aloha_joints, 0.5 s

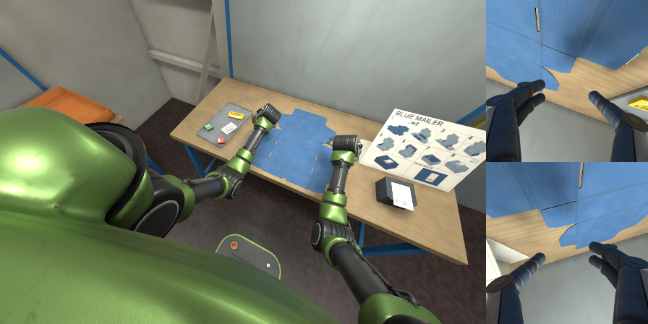R joints -8 26 84 -35 -78 -64, 766 -172 913, 69 18 -70, -2 97 23, 66, tips 0 -42 145, 12 41 146, -12 41 146. L joints -5 28 80 -35 -85 -63, 757 219 893, 62 -10 -77, -14 96 -24, 65, tips 0 42 145, 12 -41 147, -12 -41 147. Torso joints 587. Base. Head 27 58. Camera 96 31 1577, 46 24 -85, 46 -89 0
[-0.086, 0.489, 1.396, -0.609, -1.478, -1.095, 0.52, 0.000, 0.042, 0.145, 0.012, -0.041, 0.147, -0.012, -0.041, 0.147, -0.147, 0.448, 1.466, -0.615, -1.355, -1.117, 0.52, 0.000, -0.042, 0.145, 0.012, 0.041, 0.146, -0.012, 0.041, 0.146, 0.587, 0.000, 0.000, 0.000, 0.472, 1.020]

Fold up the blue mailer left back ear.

[-0.087, 0.493, 1.408, -0.608, -1.492, -1.104, 0.52, 0.000, 0.042, 0.145, 0.012, -0.041, 0.146, -0.012, -0.041, 0.146, -0.146, 0.453, 1.478, -0.613, -1.368, -1.128, 0.52, 0.000, -0.042, 0.145, 0.012, 0.041, 0.146, -0.012, 0.041, 0.146, 0.564, 0.000, 0.000, 0.000, 0.472, 1.020]
